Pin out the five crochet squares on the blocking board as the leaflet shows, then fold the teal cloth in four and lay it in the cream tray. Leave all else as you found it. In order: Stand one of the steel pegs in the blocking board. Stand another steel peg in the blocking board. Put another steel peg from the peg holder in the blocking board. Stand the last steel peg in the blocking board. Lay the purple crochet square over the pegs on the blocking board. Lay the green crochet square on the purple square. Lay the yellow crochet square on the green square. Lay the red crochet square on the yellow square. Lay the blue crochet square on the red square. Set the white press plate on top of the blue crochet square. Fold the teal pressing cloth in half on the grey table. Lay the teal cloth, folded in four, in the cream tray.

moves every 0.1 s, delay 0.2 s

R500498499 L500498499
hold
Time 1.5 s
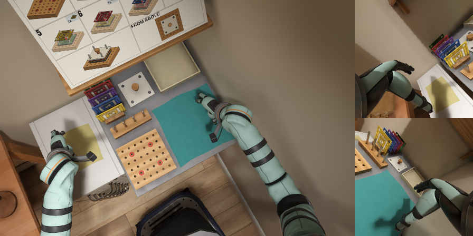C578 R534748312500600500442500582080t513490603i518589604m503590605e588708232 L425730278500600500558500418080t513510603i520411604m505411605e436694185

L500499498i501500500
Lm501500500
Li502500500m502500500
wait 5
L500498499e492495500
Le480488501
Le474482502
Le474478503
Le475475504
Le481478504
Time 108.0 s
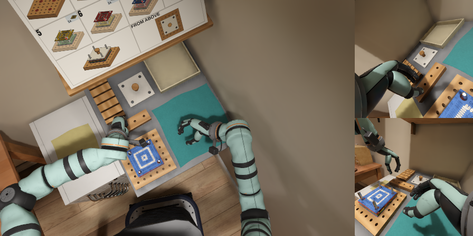C578 R516752290447577464444500583030t513518605i518560605m504561605e571748222 L466755298508600500529498404021t512478605i520444605m506444605e402707238

L510498510507506505500
L503498502503502501500
hold
hold
hold
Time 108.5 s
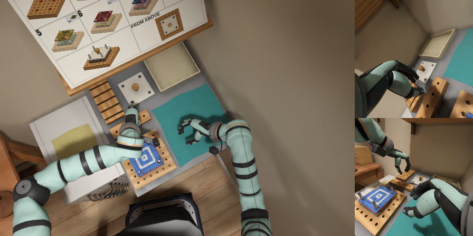C578 R516752290447577464444500583030t513518605i518560605m504561605e571748222 L473754306497599514515514402021t512478605i520444605m506444605e411706243

hold
Li500499501
Lt500507501i500490502m500495501
Lt500519501i499482502m499484502
Lt500527499i498473499m499478502
Lt500526497i498477497m498476500
Lm498481498
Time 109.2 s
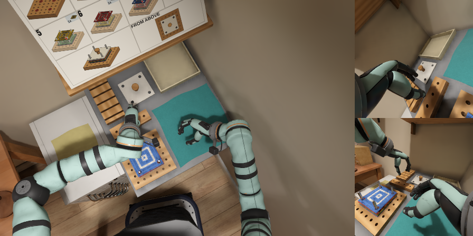C578 R516752289447577464444500583030t513518605i518560605m504561605e571748222 L473754306497599514515514402036t512485606i520434607m505438606e411706243

Lm499488498
Li500498499
hold
hold
hold
hold
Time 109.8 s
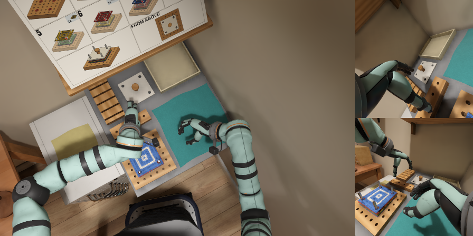C578 R516752289447577464444500583030t513518605i518560605m504561605e571748222 L473754306498599514515514402080t512510603i518411604m503411606e411706243

hold
Re490503501
hold
Re493501501
hold
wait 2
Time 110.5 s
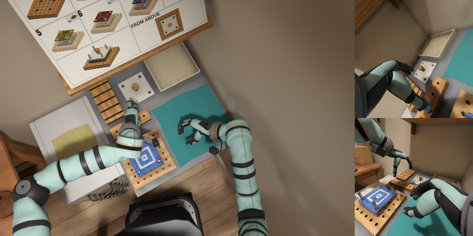C578 R516752289447577464444500583030t513518605i518560605m504561605e568749222 L472754306498599514515514402080t512510603i518411604m503410606e410706243

hold
R500498499
R500497499e501503504 Le499501502
Re503507506 Le498504504
Re505510508 L499497499e497508505
Re506511509 Le497509506
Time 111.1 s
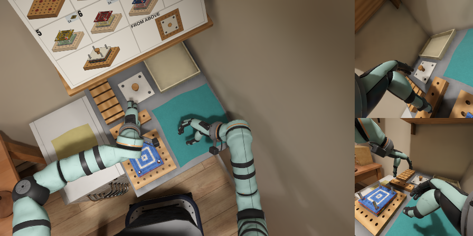C578 R516751289447577464444500583030t513518605i518560605m504561605e568749222 L472754306497599514515514402080t512510603i518411604m503410606e410706243

Re507513511 Le497511507
Re509514512 Le497513508
R499497499e510515514 L500497499e497514509
Re510515515 Le497514509
Re510515516 Le498514510
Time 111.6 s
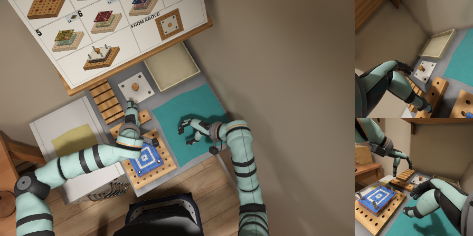C578 R516752290447577464444500583030t513518605i518560605m504561605e572756227 L472754306498599514515514402080t512510603i518411604m503410606e408712246

Re510514516 L500498499e498515510
R500498498e510513516 Le498514510
Re510512516 Le498513510
Re509510515 Le499512509
R499499499e507508513 L500499499e500509508
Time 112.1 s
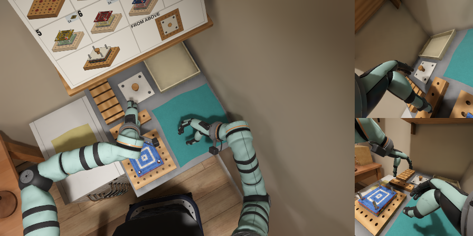C578 R516752289447577464444500583030t513518605i518560605m504561605e578764235 L472754306498599514515514402080t512510603i518411604m503410606e407720251

Re504507510 Le500507506
R500500499
Re501503505 Le500504502
hold
R499499499
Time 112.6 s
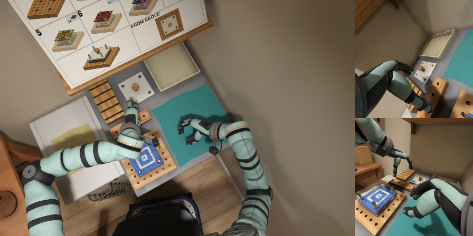C578 R516752290447577464444500583030t513518605i518560605m504561605e582768241 L473754307498599514515514402080t512510603i518411604m503410606e406725255

hold
hold
hold
hold
L498505514t500495501i500504501m500502499
L496510531t500488502i500512502m500507500
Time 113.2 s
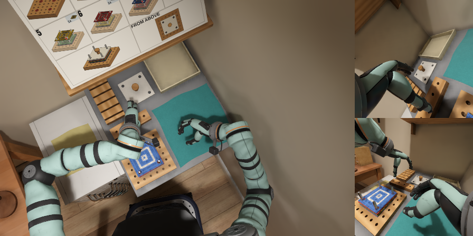C578 R516752289447577464444500583030t513518605i518560605m504561605e582769241 L473754306497599514515514402080t512510603i518411604m503410606e406725255

L495513541500500499500t500484501i500516501m500512500
L495514546t500486500i500513500m500512500
L494515548t500489500i500510500m500512500
L495515547t500495500i500505500m500511500
L495512540t500497500i500503500m500505500e522495507
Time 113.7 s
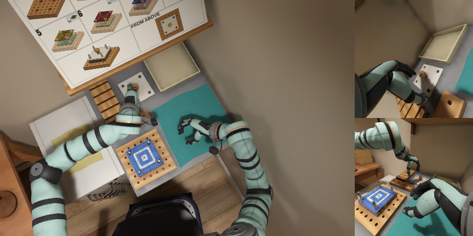C578 R516752290447577464444500583030t513518605i518560605m504561605e582769241 L470761326498599513515513402055t512494604i518428605m503423605e410727257

L496508530t500497500m500499500
L497504516t500493500i500503500m500499500
Lt500499500i500501500m500502500
Lt500497500i500503500
L500498499t500503500i500499500
